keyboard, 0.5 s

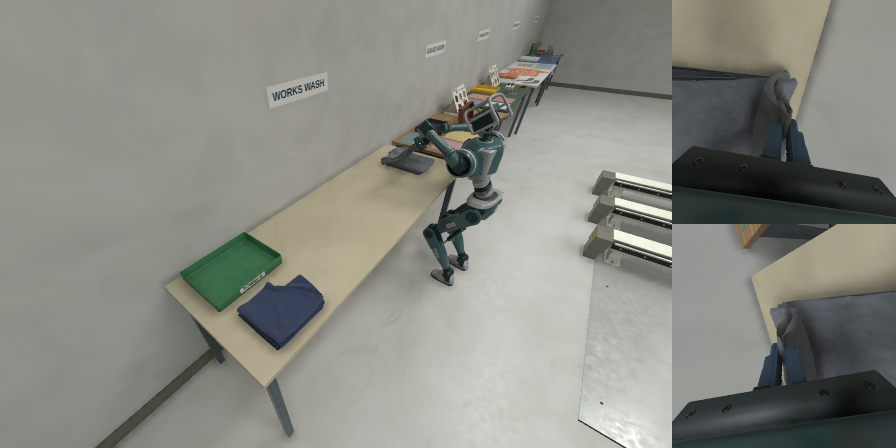R 703 924 2258, -60 64 48, 50 77 -39, 8. L 569 921 2093, -61 63 48, -49 -78 40, 8. Base. Camera 1110, -1 62 78, 100 2 0

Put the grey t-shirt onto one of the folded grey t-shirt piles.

R> d48 f52 s37 k4 l4 x3 L> d48 f52 s37 k3 l4 x2
